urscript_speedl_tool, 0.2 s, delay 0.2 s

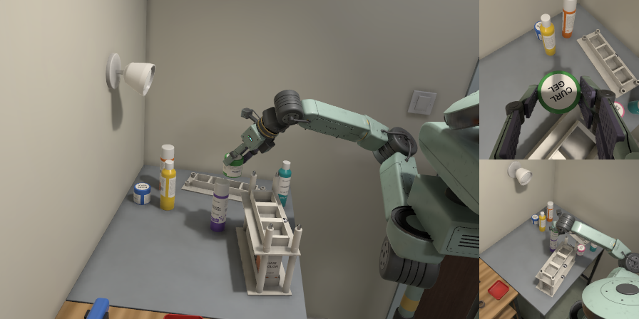R 50 526 1118, -46 81 38, 64 1 77, 56. Base. Camera 800, 5 43 90, 99 -11 0

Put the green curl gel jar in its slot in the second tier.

speedl(in_tool([-0.208, 0.015, -0.117, -0.43, 0.01, 0.59]), a=5)
rq_move(141)
set_base([0.000, 0.000, 0.00])
